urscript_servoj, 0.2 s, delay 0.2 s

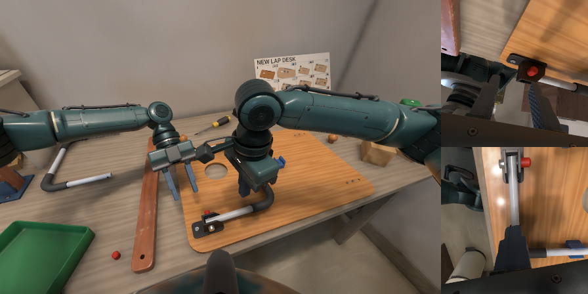R joints 89 27 -80 118 94 -99 -27, 349 -54 131, 0 0 -100, 88 47 0, 0. L joints 91 33 -104 86 140 -88 -106, 376 89 88, -66 -36 -66, 47 -88 1, 39. Torso joints 258. Base. Head 0 40. Camera 114 0 456, 77 0 -64, 0 -100 0
servoj([1.5540, 0.4650, -1.3985, 2.0539, 1.6372, -1.7255, -0.4700]) # right
rq_move(255) # right
servoj([1.5853, 0.5816, -1.8087, 1.4998, 2.4371, -1.5391, -1.8578]) # left
rq_move(164) # left
set_torso([0.258])
set_base([0.000, 0.000, 0.0000])
set_head([-0.0003, 0.6988])

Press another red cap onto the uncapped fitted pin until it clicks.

servoj([1.5848, 0.5812, -1.8087, 1.4986, 2.4373, -1.5400, -1.8588]) # left
set_base([0.028, -0.025, 0.2299])
